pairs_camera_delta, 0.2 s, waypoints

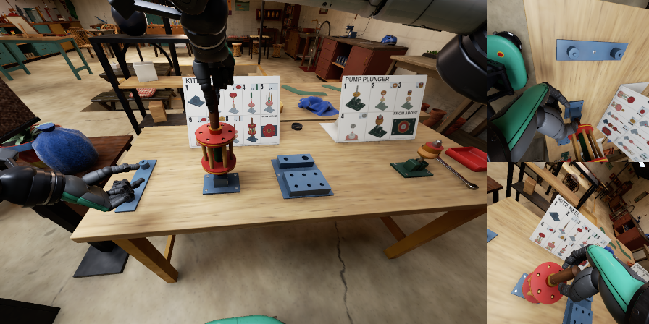R -75 -142 388, -1 74 68, -3 -68 74, 27, tips 15 26 124, 24 68 125, 6 68 125, -10 43 56, -22 41 52. L -278 33 420, 66 -39 64, 11 -79 -60, 18, tips 15 -24 125, 15 -70 126, 6 -43 74, -10 -40 66, -22 -39 59. Base. Head -5 32. Camera 1247, 2 -73 -68

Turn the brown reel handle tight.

R: position x=+1 y=+0 z=+2 rotation rx=+0.5 ry=-22.2 rz=-19.9 grip=+1 thumb thumb_x=+0 thumb_y=+0 thumb_z=+0 index index_x=+0 index_y=+0 index_z=+0 middle middle_x=+1 middle_y=+0 middle_z=+0 ring ring_x=+0 ring_y=-1 ring_z=+4 little little_x=+0 little_y=-1 little_z=+4 | L: position x=+0 y=+0 z=+0 grip=-1 thumb thumb_x=+0 thumb_y=-1 thumb_z=+0 index index_x=+0 index_y=+0 index_z=+0 middle middle_x=-1 middle_y=+0 middle_z=+0 ring ring_x=+0 ring_y=+0 ring_z=-1 little little_x=+0 little_y=+0 little_z=+0 | base forward=+0 left=+0 turn_left=+0.0 | head pan=+0.2 tilt=-0.1
